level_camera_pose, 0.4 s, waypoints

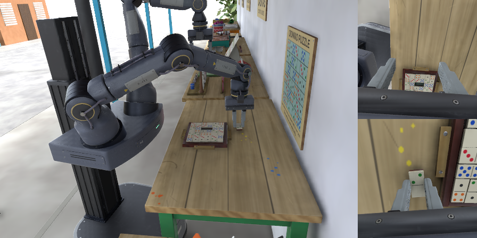R 214 488 993, 0 100 0, -100 0 6, 22. L 88 237 1237, 0 100 0, 99 0 -17, 70. Base. Camera 518, -3 41 91, 100 8 0
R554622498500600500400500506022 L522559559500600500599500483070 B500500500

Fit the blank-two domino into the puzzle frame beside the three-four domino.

R547615498500600500406500535000
